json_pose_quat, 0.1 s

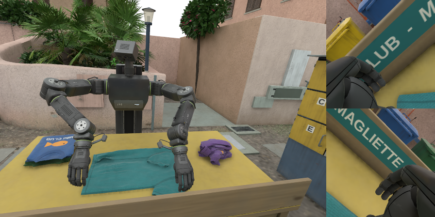R 680 -164 852, 14 0 -99, 99 1 14, 34, tips 13 16 104, 18 62 105, 4 63 105, -11 63 102, -23 65 91. L 751 195 852, 13 0 -99, -99 -1 -13, 34, tips 13 -16 104, 17 -63 105, 3 -63 105, -11 -63 102, -23 -65 91. Base. Camera 1211 4 1329, -92 21 -32, 19 98 7
{"right": {"position": [0.680, -0.164, 0.852], "rotation": [0.049, 0.702, 0.708, 0.051], "gripper": 0.034, "thumb": [0.013, 0.016, 0.104], "index": [0.018, 0.062, 0.105], "middle": [0.004, 0.063, 0.105], "ring": [-0.011, 0.063, 0.102], "little": [-0.023, 0.065, 0.091]}, "left": {"position": [0.751, 0.195, 0.852], "rotation": [0.048, -0.710, 0.701, -0.047], "gripper": 0.034, "thumb": [0.013, -0.016, 0.104], "index": [0.017, -0.063, 0.105], "middle": [0.003, -0.063, 0.105], "ring": [-0.011, -0.063, 0.102], "little": [-0.023, -0.065, 0.091]}, "base": [0.000, 0.000, 0.000]}

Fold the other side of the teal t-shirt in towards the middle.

{"right": {"position": [0.668, -0.162, 0.840], "rotation": [0.027, 0.703, 0.710, 0.028], "index": [0.017, 0.062, 0.105], "little": [-0.023, 0.065, 0.092]}, "left": {"position": [0.746, 0.191, 0.840], "rotation": [0.027, -0.711, 0.703, -0.029], "ring": [-0.010, -0.063, 0.102], "little": [-0.024, -0.065, 0.092]}}
